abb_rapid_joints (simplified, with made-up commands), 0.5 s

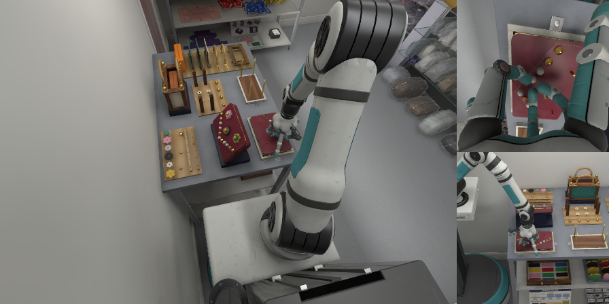R joints 22 32 119 0 29 -67, 478 -169 55, 0 0 -100, 71 71 0, 16, tips 0 -16 133, 111 -36 131, 9 13 133, -9 13 133, -113 -37 129. Torso joints 755. Base. Head -12 60. Camera 8 172 825, 49 -10 -87, -21 -98 0
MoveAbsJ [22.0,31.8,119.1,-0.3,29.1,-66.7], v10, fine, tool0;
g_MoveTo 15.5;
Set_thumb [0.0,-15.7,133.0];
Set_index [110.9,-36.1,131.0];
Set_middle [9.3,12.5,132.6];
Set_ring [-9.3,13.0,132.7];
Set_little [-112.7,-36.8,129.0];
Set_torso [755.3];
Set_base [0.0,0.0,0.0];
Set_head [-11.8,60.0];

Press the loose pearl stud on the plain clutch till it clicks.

MoveAbsJ [22.0,31.8,119.2,-0.3,29.0,-66.7], v10, fine, tool0;
g_MoveTo 0.3;
Set_thumb [0.0,-5.9,133.0];
Set_index [112.4,-36.4,129.5];
Set_middle [3.7,5.2,132.9];
Set_ring [-3.6,5.1,133.0];
Set_little [-112.4,-36.6,129.4];
Set_base [0.2,0.0,0.0];
